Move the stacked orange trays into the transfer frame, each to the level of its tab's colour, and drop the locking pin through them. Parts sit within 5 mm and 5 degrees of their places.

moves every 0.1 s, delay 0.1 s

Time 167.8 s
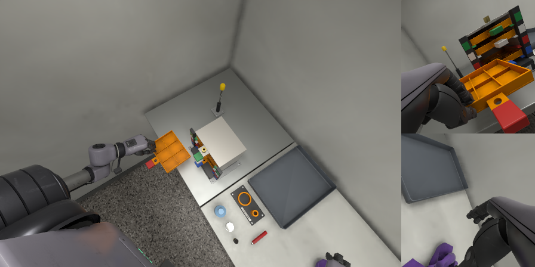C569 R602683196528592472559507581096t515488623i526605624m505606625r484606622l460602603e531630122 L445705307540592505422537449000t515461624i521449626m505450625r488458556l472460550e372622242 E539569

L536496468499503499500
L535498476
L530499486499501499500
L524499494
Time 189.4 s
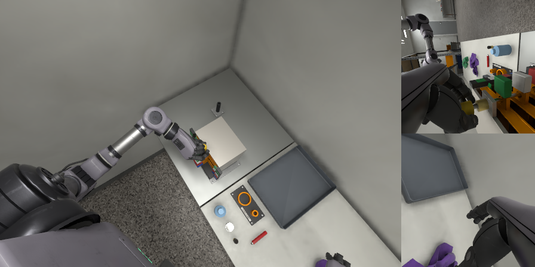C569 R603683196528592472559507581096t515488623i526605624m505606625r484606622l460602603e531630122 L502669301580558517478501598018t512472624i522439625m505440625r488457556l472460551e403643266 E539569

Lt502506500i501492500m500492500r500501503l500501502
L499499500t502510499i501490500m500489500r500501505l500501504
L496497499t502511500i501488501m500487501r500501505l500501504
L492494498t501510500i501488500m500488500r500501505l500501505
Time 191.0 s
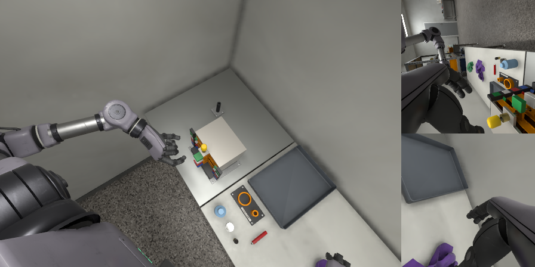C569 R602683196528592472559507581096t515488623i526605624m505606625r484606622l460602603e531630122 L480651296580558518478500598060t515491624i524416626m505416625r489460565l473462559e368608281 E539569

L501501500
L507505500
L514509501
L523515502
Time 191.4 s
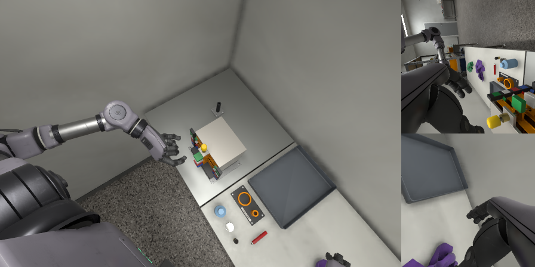C569 R602683196528592472559507581096t515488623i526605624m505606625r484606622l460602603e531630122 L481652296580557518478500598060t515491624i524416626m505416625r489460565l473462559e370611279 E539569

L529520503
L532521502
L531520501
L524515501
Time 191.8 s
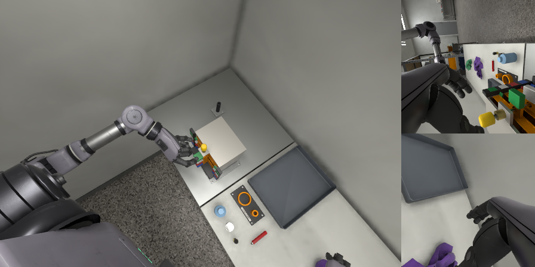C569 R603682196528592471559507581096t515488623i526605624m505606625r484606622l460602603e531631122 L492659297580557518478500598060t515491624i524416626m505416625r489460565l473462559e386633269 E539569

L517510500
L510506499
L506504499
L503501499
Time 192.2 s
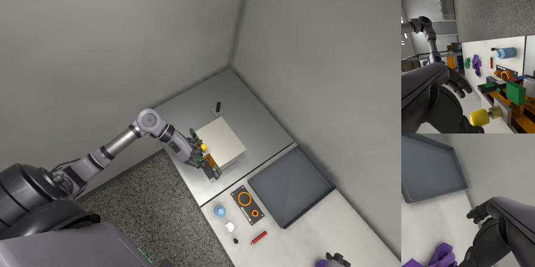C569 R603683196528592472559507581096t515488623i526605624m505606625r484606622l460602603e531630122 L500664297580557518478500598060t515491624i524416626m505416625r489460565l473462559e398641265 E539569

L501500499
L500500498
hold
L500500499
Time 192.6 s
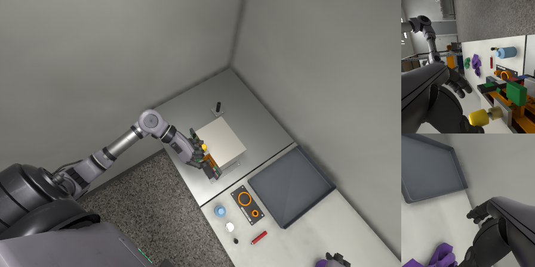C569 R603683196528592472559507581096t515488623i526605624m505606625r484606622l460602603e531630122 L501664296580557518478500598060t515491624i524416626m505416625r489460565l473462559e399642264 E539569

L501500499t500499500
L501500498
L501500498
hold
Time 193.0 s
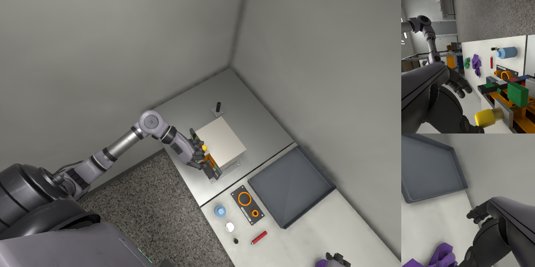C569 R603683196528592472559507581096t515488623i526605624m505606625r484606622l460602603e531630122 L501664295580557518478500598060t515491624i524416626m505416625r489460565l473462559e399642264 E539569

L500500499
hold
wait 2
L498498501
L494495501
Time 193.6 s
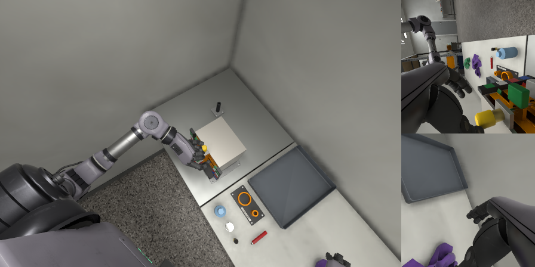C569 R603683196528592472559507581096t515488623i526605624m505606625r484606622l460602603e531630122 L501664295580557518478500598060t515491624i524416626m505416625r489460565l473462559e399642263 E539569

L487491501
L480486500
L473481498
L468477495
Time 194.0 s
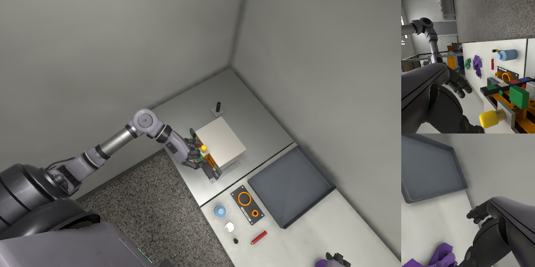C569 R603682196528592472559507581096t515488623i526605624m505606625r484606622l460602603e531630122 L496661295580558518478500598060t515491624i524416626m505416625r489460565l473462559e392637266 E539569

L466475493
L467475492
L476481494
L484487496
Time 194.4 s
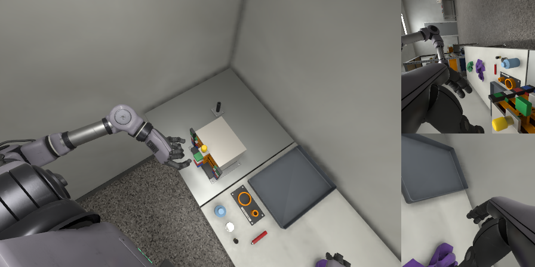C569 R603683196527592472559507581096t515488623i526605624m505606625r484606622l460602603e532630122 L483651293580558518478500598060t515491624i524416626m505416625r489460565l473462559e371613277 E539569

L493494498
hold
hold
L500500500500500500500
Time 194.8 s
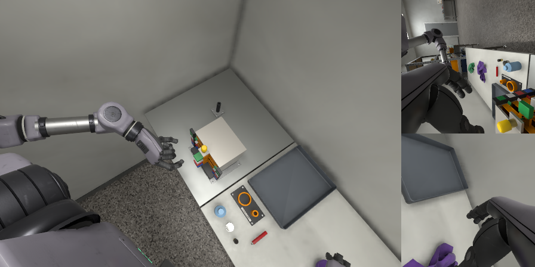C569 R603683196528592472559507581096t515488623i526605624m505606625r484606622l460602603e531630122 L479647292580558518478500598060t515491624i524416626m505416625r489460566l473462559e365596286 E539569

hold
hold
hold
hold
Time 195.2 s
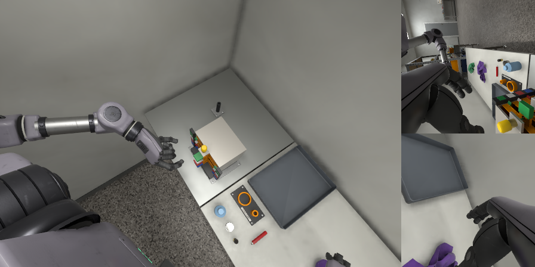C569 R603683196528592472559507581096t515488623i526605624m505606625r484606622l460602603e531630122 L479647292580558517478500598060t515491624i524416626m505416625r489460566l473462559e365595287 E539569

hold
hold
hold
hold
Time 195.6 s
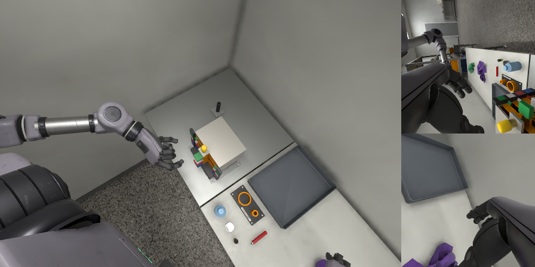C569 R603683196528592472559507581096t515488623i526605624m505606625r484606622l460602603e531630122 L479647292580558517478500598060t515491624i524416626m505416625r489460566l473462559e365595287 E539569

hold
hold
hold
hold
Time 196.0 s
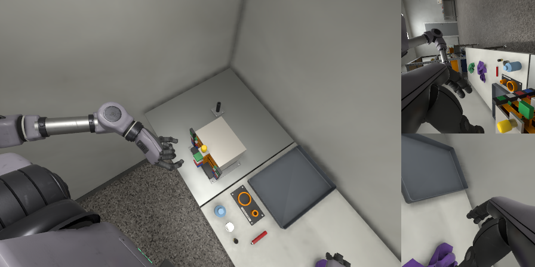C569 R603683196528592472559507581096t515488623i526605624m505606625r484606622l460602603e531630122 L479647292580558518478500598060t515491624i524416626m505416625r489460566l473462559e365595287 E539569

done
